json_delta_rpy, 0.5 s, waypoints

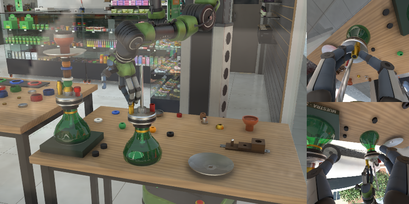R 469 -123 931, 49 42 -76, -64 77 0, 101, tips 0 -60 145, 12 58 146, -12 58 147. L 615 55 939, -6 13 -99, -37 -92 -10, 12, tips 0 10 141, 12 -17 147, -12 -20 147. Base. Camera 1451 727 1277, -79 -54 -31, -56 83 0

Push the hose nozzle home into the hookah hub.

{"right": {"position": {"x": 0.2, "y": 0.3, "z": -0.2}, "thumb": {"thumb_x": 0.0, "thumb_y": 0.3, "thumb_z": 0.0}, "index": {"index_x": 0.0, "index_y": -0.4, "index_z": 0.1}, "middle": {"middle_x": 0.0, "middle_y": -0.1, "middle_z": -0.3}}, "left": {"position": {"x": -0.4, "y": 1.0, "z": 11.8}, "rotation": {"roll": -0.4, "pitch": 0.3, "yaw": 0.0}, "grip": 0.24, "thumb": {"thumb_x": 0.0, "thumb_y": 13.2, "thumb_z": 4.0}, "index": {"index_x": 0.0, "index_y": -6.6, "index_z": 0.0}, "middle": {"middle_x": 0.0, "middle_y": -3.3, "middle_z": -1.0}}, "base": {"forward": 0.2, "left": 0.1, "turn_left": 0.0}}
